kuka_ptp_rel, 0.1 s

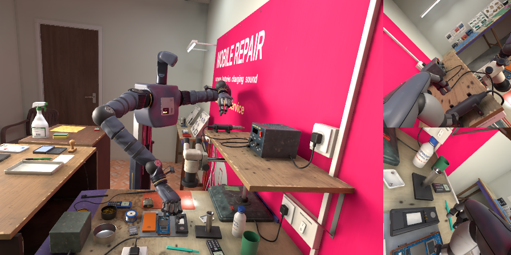R joints 72 65 -114 91 15 -31 83, 559 -424 69, 12 -13 -98, 99 -3 13, 41, tips 15 9 125, 15 85 126, 7 44 74, -10 40 66, -22 40 59. L joints 103 53 -82 123 80 -49 32, 490 59 469, 23 -25 -94, -63 70 -34, 46, tips 15 -16 124, 24 -77 126, 6 -77 125, -10 -40 66, -21 -39 59. Torso joints 762. Base. Camera 1062 -1046 630, -56 80 -21, 80 59 9

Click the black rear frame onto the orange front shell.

R: PTP_REL {A1 0.64, A2 -0.19, A3 -1.01, A4 -0.64, A5 -0.04, A6 2.92, A7 -2.85}
R: GRIP(41.0)
L: PTP_REL {A1 -0.09, A2 0.05, A3 -0.06, A4 0.13, A5 -0.20, A6 0.07, A7 0.11}
L: GRIP(45.9)
SET_torso({t1 1.1})
